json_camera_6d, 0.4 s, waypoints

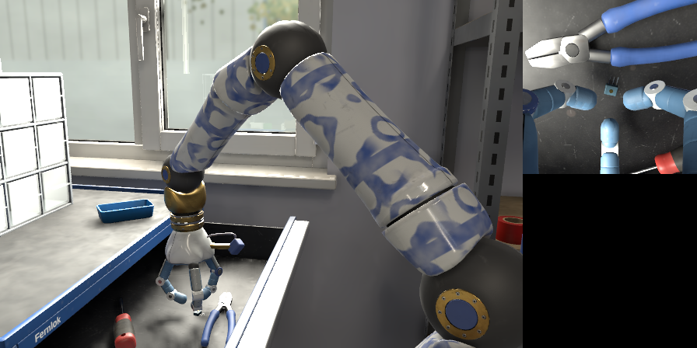R -126 242 864, 5 98 19, -68 17 -72, 28, tips 0 -22 133, 19 11 132, -19 11 133. Camera 440, 1 -98 -21
{"arm": {"position": [-0.126, 0.242, 0.864], "rotation": [0.735, 0.095, -0.671, -0.676, 0.173, -0.716], "gripper": 0.028, "thumb": [0.000, -0.022, 0.133], "index": [0.019, 0.011, 0.132], "middle": [-0.019, 0.011, 0.133]}}

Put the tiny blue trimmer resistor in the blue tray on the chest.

{"arm": {"position": [-0.124, 0.267, 0.868], "rotation": [0.734, 0.098, -0.672, -0.677, 0.173, -0.715], "gripper": 0.028, "thumb": [0.000, -0.022, 0.132], "index": [0.019, 0.011, 0.132], "middle": [-0.019, 0.011, 0.133]}}
